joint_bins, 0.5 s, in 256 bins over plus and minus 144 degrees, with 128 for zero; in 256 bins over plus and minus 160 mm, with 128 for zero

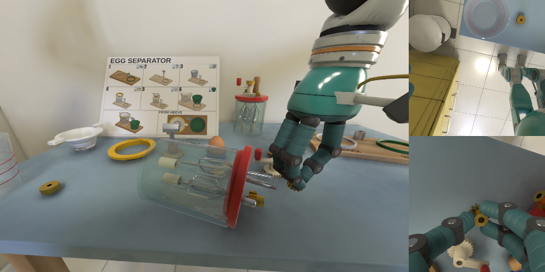R joints 103 74 -88 133 89 -71 -18, 361 -174 60, -1 6 -100, -16 98 6, 3, tips 0 -9 144, 12 11 146, -12 10 146. L joints 79 101 -24 111 -65 114 -48, 372 379 311, 0 0 -100, 0 -100 0, 126, tips 0 75 145, 12 -74 147, -12 -74 147. Torso joints 427. Base. Head -6 22. Camera 194 -10 198, 92 -10 -38, -11 -99 0

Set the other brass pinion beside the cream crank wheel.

136 117 132 120 138 123 114 0 128 128 128 128 128 128 128 128 128 128 128 128 128 128 128 128 255 128 128 128 128 128 128 128 128 128 129 128 128 128 128 128
